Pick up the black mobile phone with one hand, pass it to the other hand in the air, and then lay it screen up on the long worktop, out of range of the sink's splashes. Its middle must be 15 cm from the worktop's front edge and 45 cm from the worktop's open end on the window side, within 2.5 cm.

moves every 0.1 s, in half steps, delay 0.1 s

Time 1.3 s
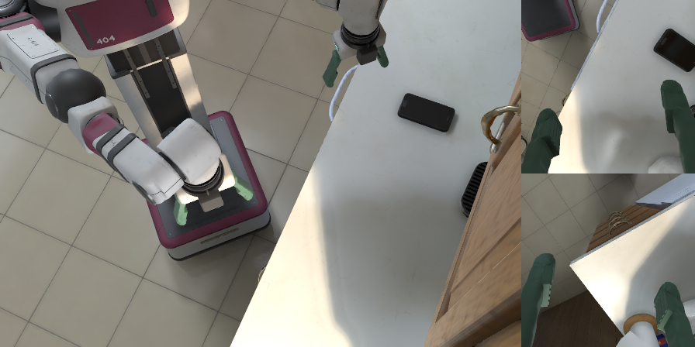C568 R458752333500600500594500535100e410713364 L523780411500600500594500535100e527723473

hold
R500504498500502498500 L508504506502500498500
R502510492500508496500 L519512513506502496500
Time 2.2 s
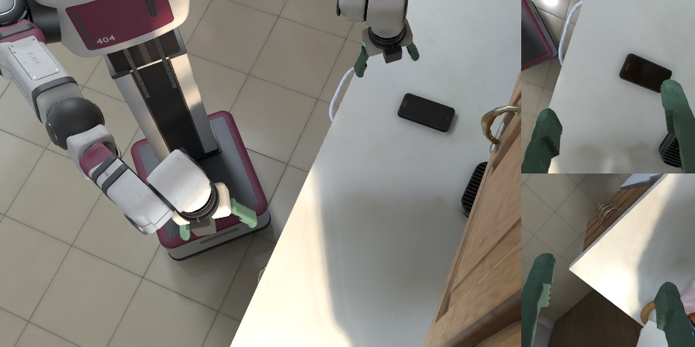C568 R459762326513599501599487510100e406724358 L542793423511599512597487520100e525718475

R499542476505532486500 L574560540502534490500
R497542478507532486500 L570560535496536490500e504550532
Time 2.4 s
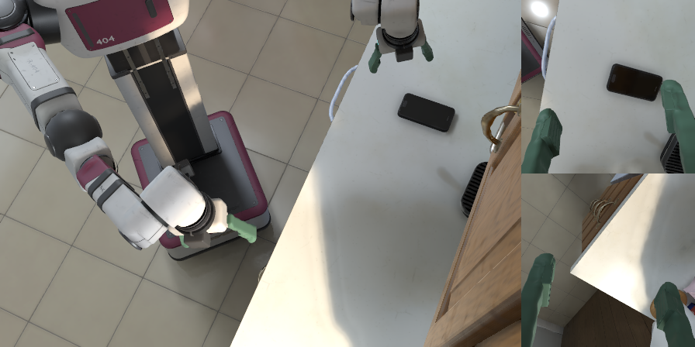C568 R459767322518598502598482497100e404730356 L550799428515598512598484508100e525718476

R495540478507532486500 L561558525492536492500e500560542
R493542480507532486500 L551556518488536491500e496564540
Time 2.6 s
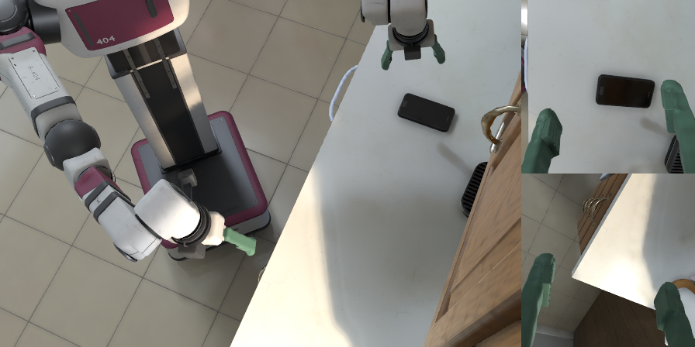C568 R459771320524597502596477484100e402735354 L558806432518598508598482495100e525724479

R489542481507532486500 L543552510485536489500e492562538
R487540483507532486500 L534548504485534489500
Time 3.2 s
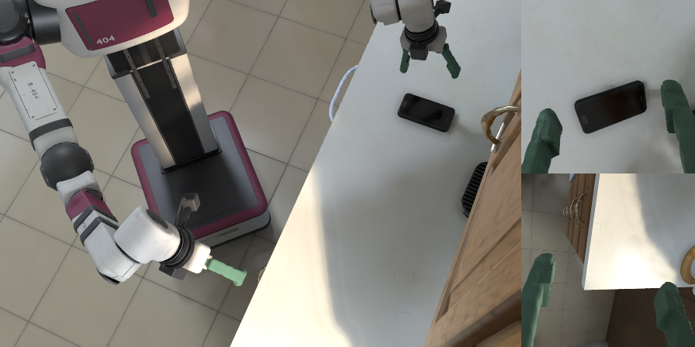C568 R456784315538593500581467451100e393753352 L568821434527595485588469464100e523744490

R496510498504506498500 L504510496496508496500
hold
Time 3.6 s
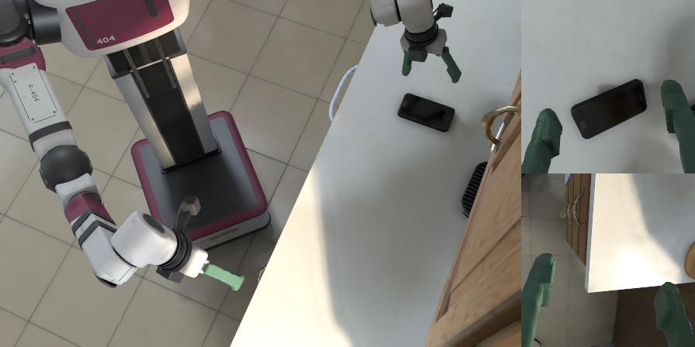C568 R455786314539592500578467447100e392756352 L569823433529594481585466460100e521748492

R500500500 L500500500500500500460
L504502502500500500460
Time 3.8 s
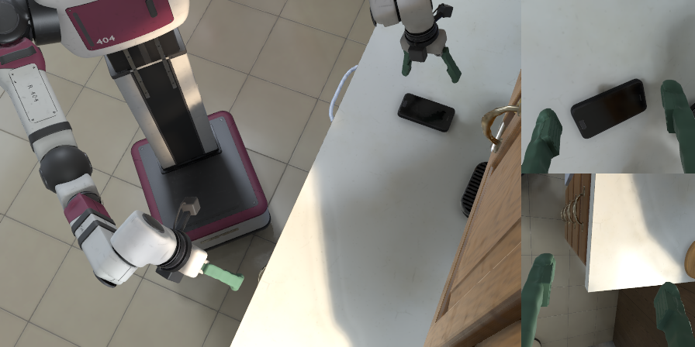C568 R455786314539592500578467447100e392756352 L569823433529594481585466460100e521748492

L510510504500500502460
L516520507504500510500
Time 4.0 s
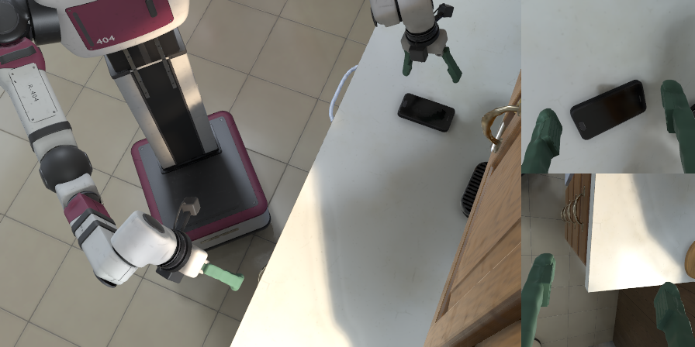C568 R455786314539592500578467447100e392756352 L570823433529594481585466460100e521749492

L522530509509498520460
L518538505511498523461
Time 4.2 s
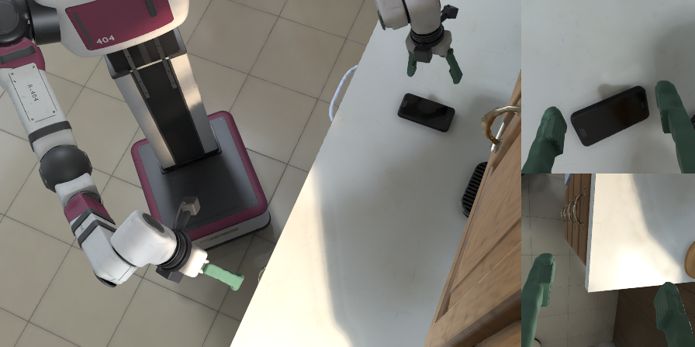C568 R455785314539592500578466447100e392756352 L572826434524596483587471460086e521753490

L510542502513498525500
L504538500513498525500
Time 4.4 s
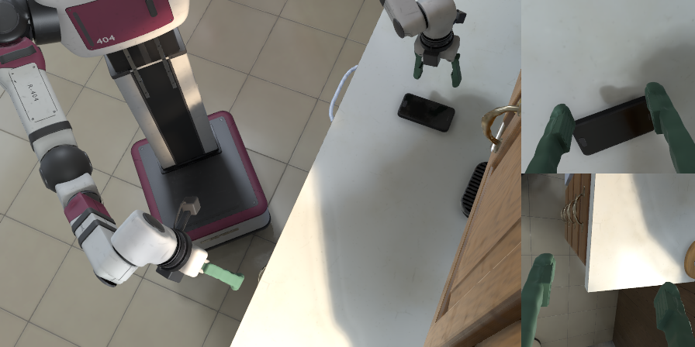C568 R455785314539592500578466447100e392756352 L574831435514598487590482459069e522761485

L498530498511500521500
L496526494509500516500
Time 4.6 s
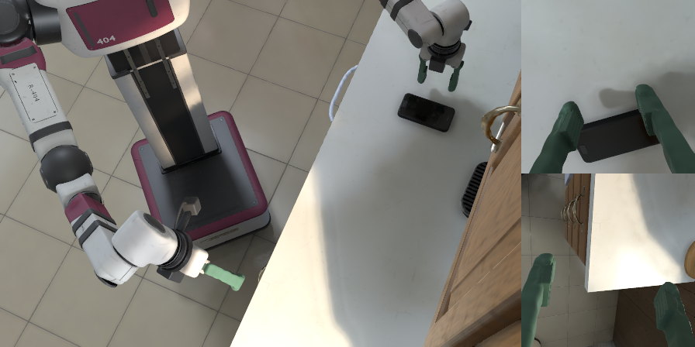C568 R455786314539592500578467447100e392756352 L574835435504600491591493459052e522767477

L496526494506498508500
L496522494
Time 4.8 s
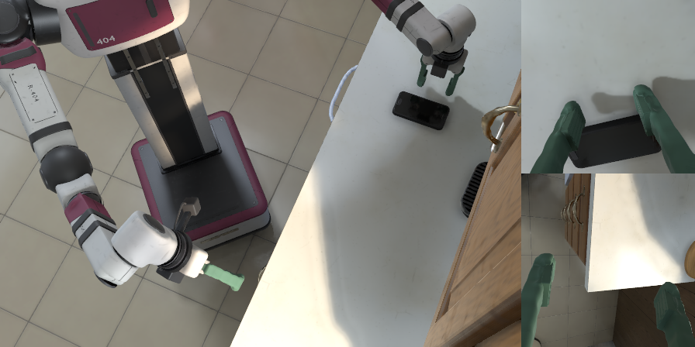C568 R455786314539592500578467447100e392756352 L574838434499600494591499459052e522771471

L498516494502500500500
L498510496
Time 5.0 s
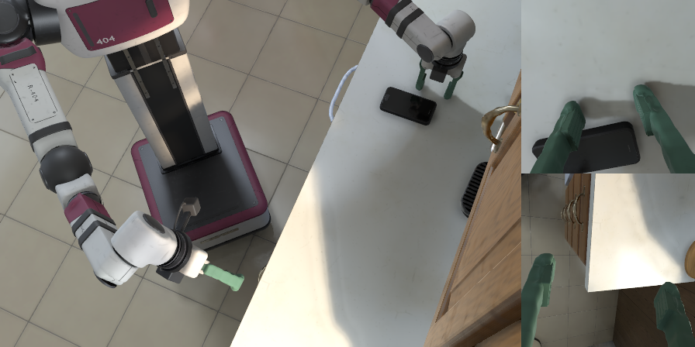C568 R455786314539592500578467447100e392756352 L573840433498600495591500459052e522773468

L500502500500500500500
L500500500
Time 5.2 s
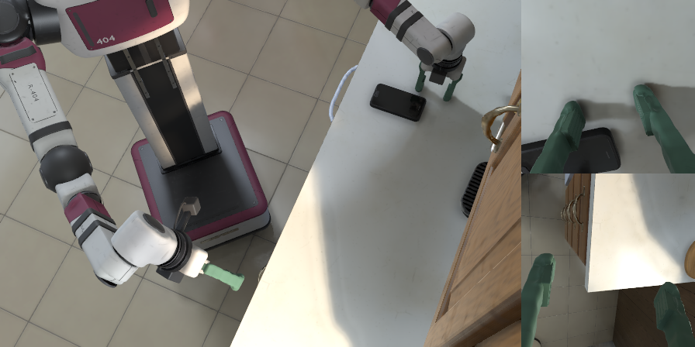C568 R455786314539592500578467447100e392756352 L573841433498600495591500459052e521774466

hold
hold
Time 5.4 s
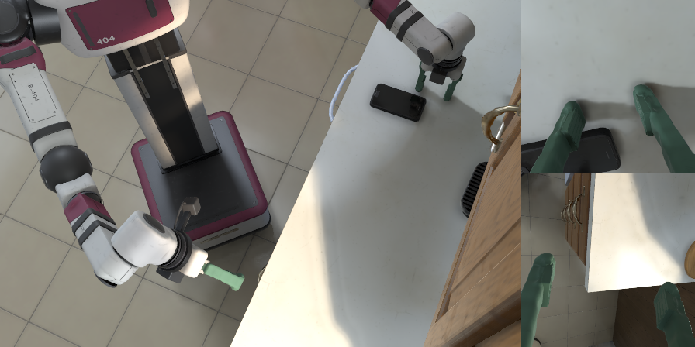C568 R455786314539592500578467447100e392756352 L573841433498600495591500459052e521774466

L496498502
L490496506
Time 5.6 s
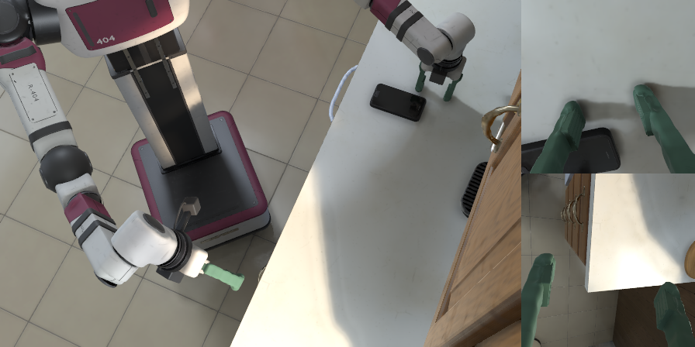C568 R455786314539592500578467447100e392756352 L573841433498600495591500459052e521774466

L477494511
L461492518
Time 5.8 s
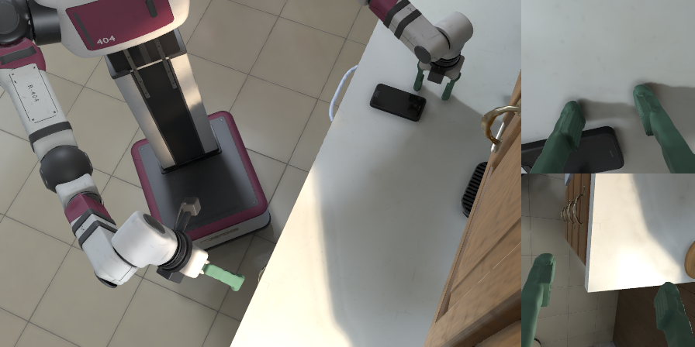C568 R455786314539592500578467447100e392756352 L572840433498600495591500459052e521774468

L449496522498498500500
L443500527
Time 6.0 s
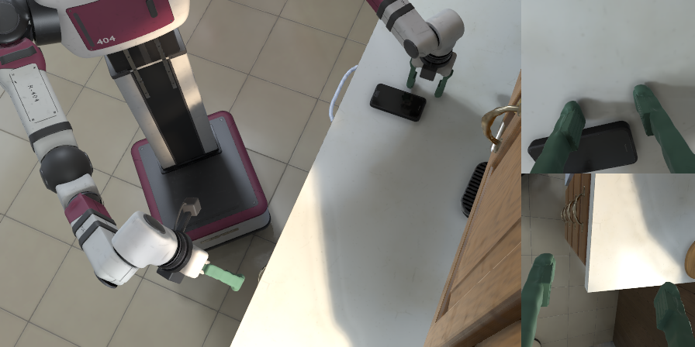C568 R455786314539592500578467447100e392756352 L567840436499600495591499459052e520772475

L449504522500498502500
L465508514
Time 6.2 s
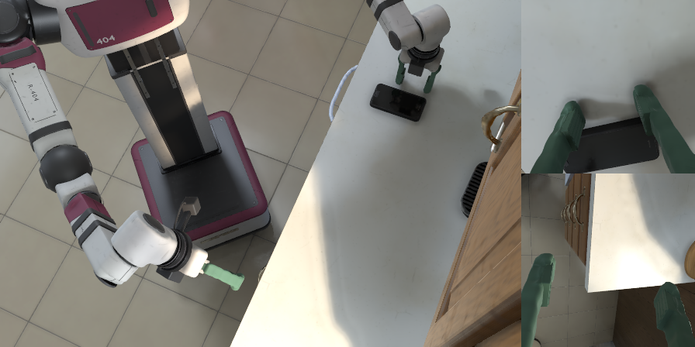C568 R455785314539592500578467447100e392756352 L560840439499600495592499460052e519770483

L482506505
hold
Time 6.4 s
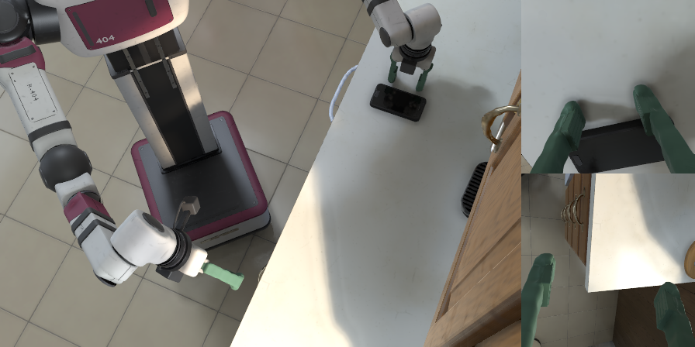C568 R455785314539592500578467447100e392756352 L557841440498600495592500461052e518769486

hold
L500500502
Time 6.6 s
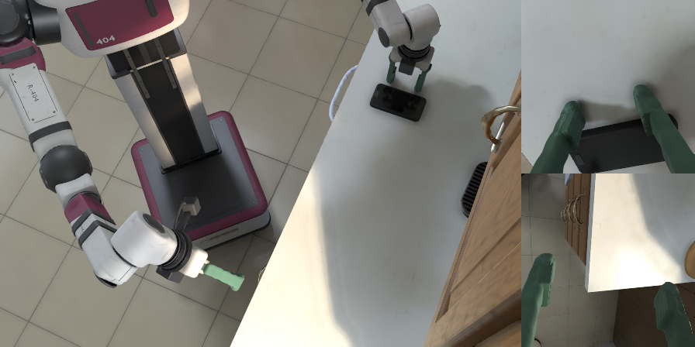C568 R455786314539592500578467447100e392756352 L557841440498600495592500460052e518768487

hold
R494502502500502498500 L498500500
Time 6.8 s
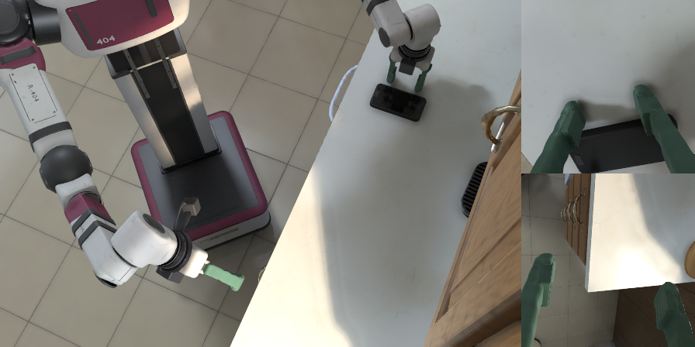C568 R455786314539592500578467447100e392756352 L557841440498600495592500460052e518768487

R488508505502506498500 L498500494
R474518509506512496500 L495500488
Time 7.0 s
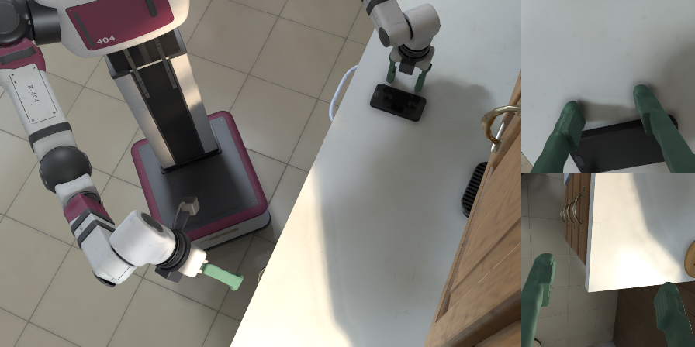C568 R454786315540592499577466446100e391757352 L557841440498600495592500461052e518768487

R459526514510518494500 L493500482500502500500
R449534518512522491500 L487500477
